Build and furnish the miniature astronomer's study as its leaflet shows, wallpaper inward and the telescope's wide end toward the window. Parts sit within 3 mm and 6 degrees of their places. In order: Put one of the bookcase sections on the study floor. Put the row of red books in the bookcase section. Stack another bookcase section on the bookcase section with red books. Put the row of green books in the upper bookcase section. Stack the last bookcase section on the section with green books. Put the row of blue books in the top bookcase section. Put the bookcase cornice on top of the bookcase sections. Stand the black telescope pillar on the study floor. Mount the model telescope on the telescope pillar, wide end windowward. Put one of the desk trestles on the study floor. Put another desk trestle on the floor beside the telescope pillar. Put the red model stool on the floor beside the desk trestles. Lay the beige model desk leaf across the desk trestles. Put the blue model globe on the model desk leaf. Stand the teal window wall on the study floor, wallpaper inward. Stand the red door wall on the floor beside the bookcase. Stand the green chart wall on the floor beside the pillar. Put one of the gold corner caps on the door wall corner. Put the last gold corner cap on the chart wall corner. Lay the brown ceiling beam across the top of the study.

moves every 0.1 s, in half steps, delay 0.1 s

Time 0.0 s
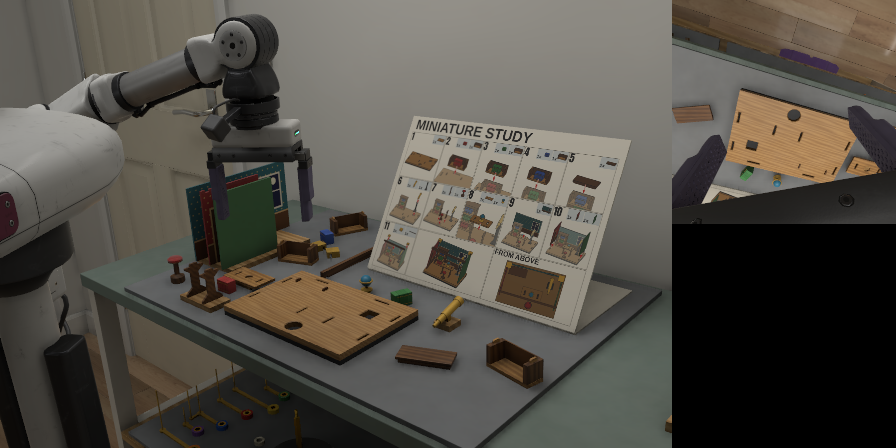C518 R472572488500600501403500523110e391546512

hold
R500496500
R500488500e500488500
R500476500e500476500
R500464500e500464500
R500454500e500458500
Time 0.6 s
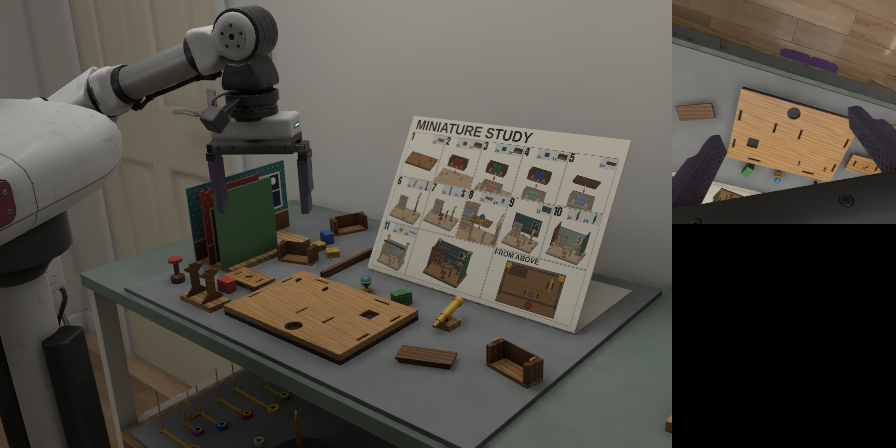C518 R472569488500600501403500523110e391543512

R500444500e502450498
R500448500e500452498
R500456500e500456500
R500458500e500458500
R500460500e500458500
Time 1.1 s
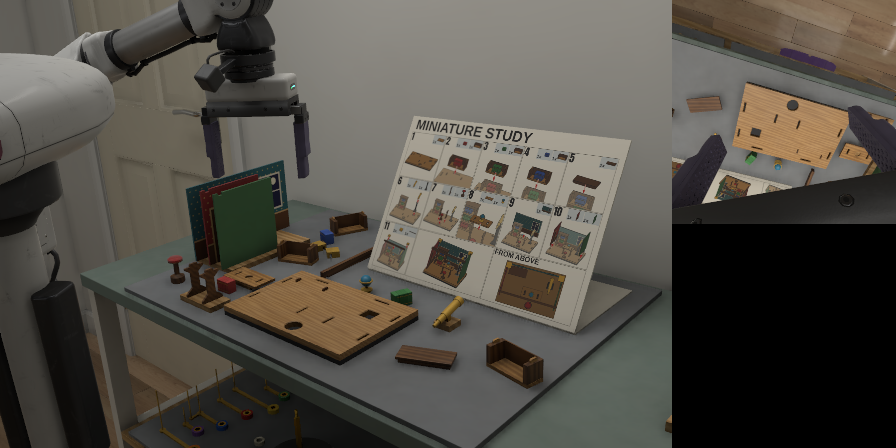C518 R472556488500600501403500523110e392532512

R500458500e500458500
R500460500e500458500
R500456500e500458500
R500458500e500458500
R500458500e500458500
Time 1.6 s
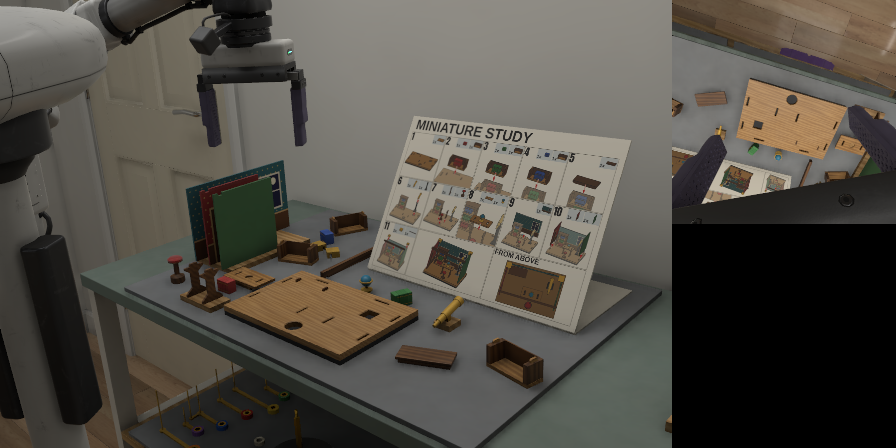C518 R472546488500600501403500523110e392521512

R500460500e500458500
R500458500e500458500
R500458500e500458500
R500458500e500458500
R500460500e500458500
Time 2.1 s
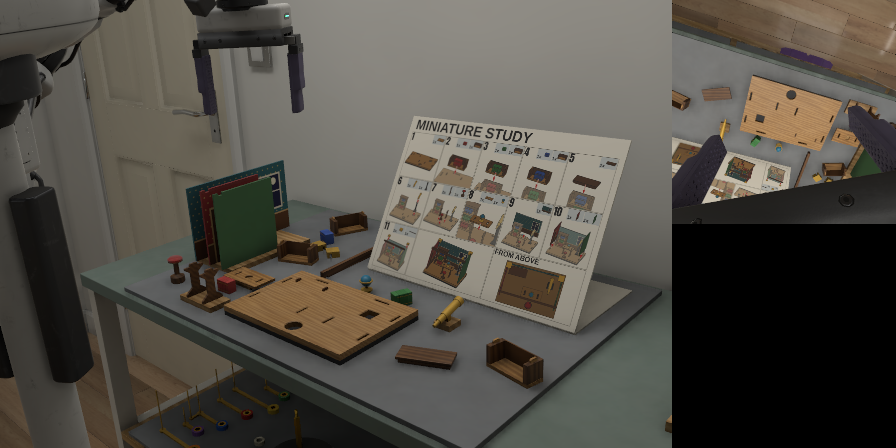C518 R472535488500600501403500523110e392510512

R500460500e500458500
R500466500e498460502
R500476500e499468504
R500488500
hold
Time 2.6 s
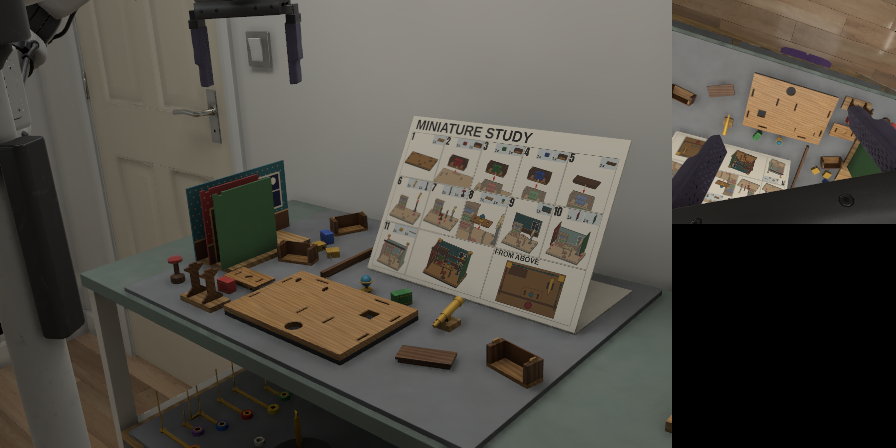C518 R472526488500600501403500523110e391500512

hold
hold
hold
hold
B503502495
B510506483
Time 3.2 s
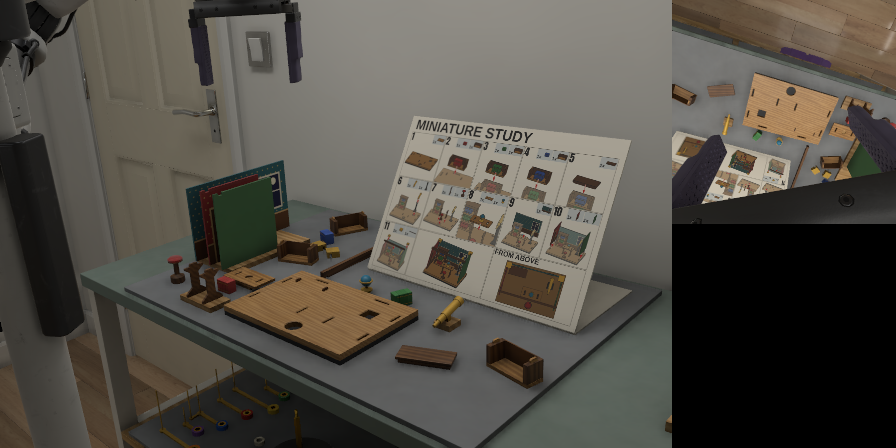C518 R472526488500600501403500523110e391500512

B520512468
B529517454
B536521443
B541524434
B545526427
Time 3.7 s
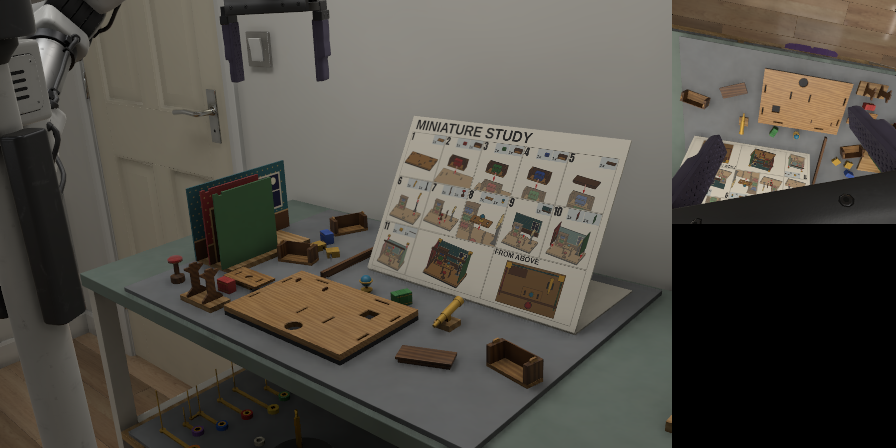C518 R483526489500600501407500537110e404500523

B548527424
B548526424
B546525427
B541523433
B536521442
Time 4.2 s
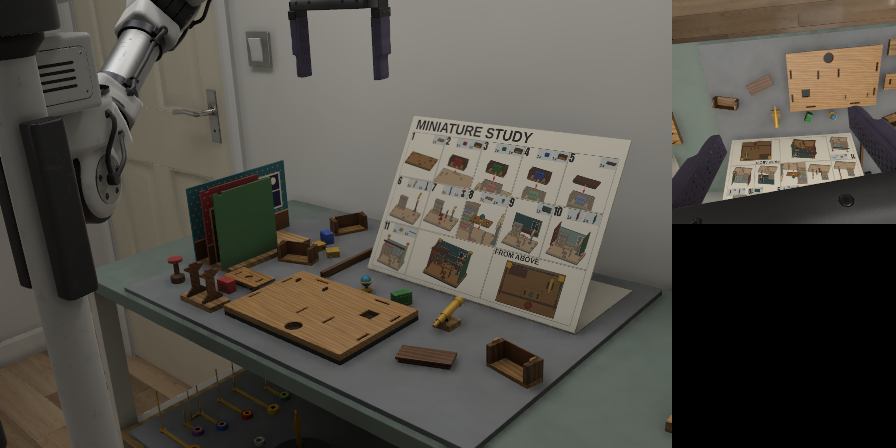C518 R503526487500600500420500560110e436500540

B528517454
B520512467
B511506482
hold
hold
